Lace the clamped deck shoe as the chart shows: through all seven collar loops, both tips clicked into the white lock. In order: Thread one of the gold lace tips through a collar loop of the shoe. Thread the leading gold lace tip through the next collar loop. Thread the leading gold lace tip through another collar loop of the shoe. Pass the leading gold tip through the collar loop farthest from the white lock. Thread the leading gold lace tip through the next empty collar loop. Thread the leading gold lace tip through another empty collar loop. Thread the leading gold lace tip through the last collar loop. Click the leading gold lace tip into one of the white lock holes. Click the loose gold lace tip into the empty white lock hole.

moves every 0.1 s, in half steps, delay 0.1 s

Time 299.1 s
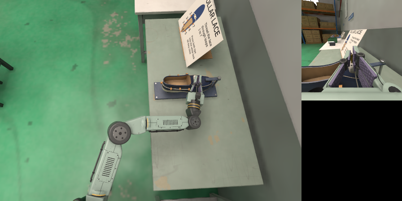C568 R566706362522497598598499478005e466685287

hold
hold
hold
hold
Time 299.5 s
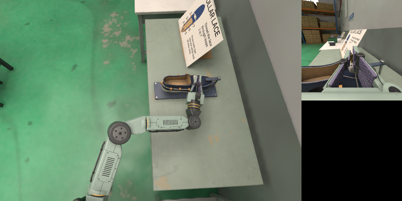C568 R566706362522497598598499478005e466685287

hold
hold
hold
hold
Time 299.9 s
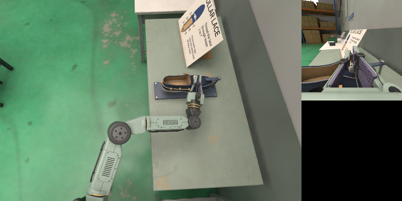C568 R566706362522497598598499478005e466685287

hold
hold
hold
hold
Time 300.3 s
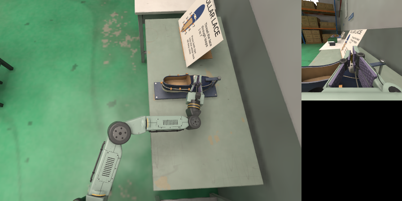C568 R566706362522497598598499478005e466685287

hold
hold
hold
hold
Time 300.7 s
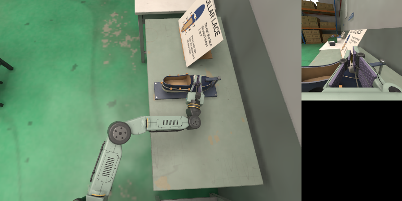C568 R566706362522497598598499478005e466685287

hold
hold
hold
hold
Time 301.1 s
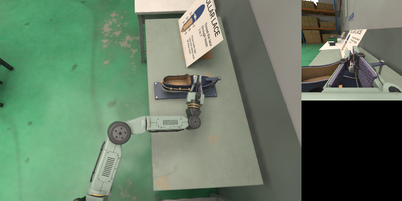C568 R566706362522497598598499478005e466685287

hold
hold
hold
hold
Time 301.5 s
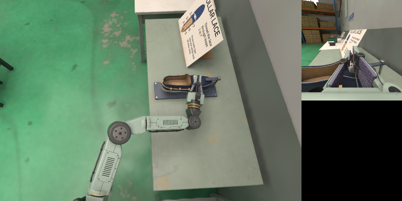C568 R566706362522497598598499478005e466685287

hold
hold
hold
hold
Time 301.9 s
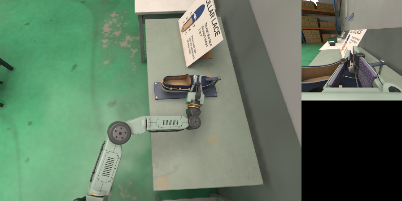C568 R566706362522497598598499478005e466685287

hold
hold
hold
hold
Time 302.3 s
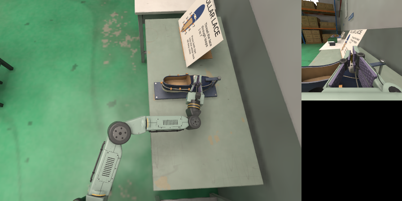C568 R566706362522497598598499478005e466685287

R501506502
R502510501498498499500
R502512501
R500510500
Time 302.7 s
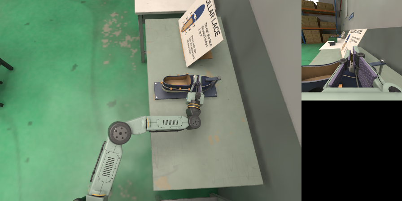C568 R566708362521498598598498479005e467686287

R498510501
R500510500
hold
hold
